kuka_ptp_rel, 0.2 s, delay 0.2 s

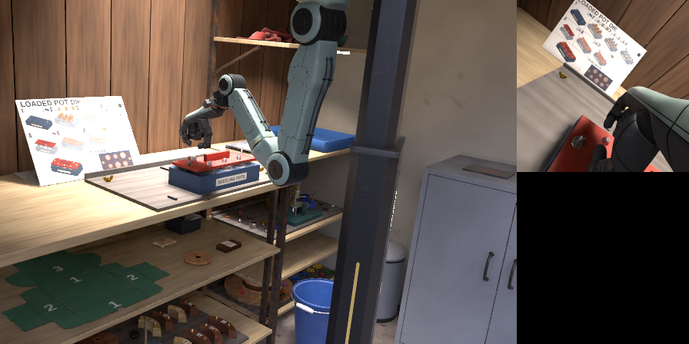R joints 29 3 131 6 -95 -6, 499 -182 152, 3 0 -100, 94 -34 2, 19, tips 22 30 129, 23 83 130, 8 53 89, -13 49 79. Torso joints 703. Base. Camera -223 1355 528, 29 -92 -25, -94 -32 8

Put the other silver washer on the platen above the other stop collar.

PTP_REL {A1 8.31, A2 2.60, A3 -3.43, A4 6.37, A5 -1.51, A6 -5.52}
GRIP(19.3)
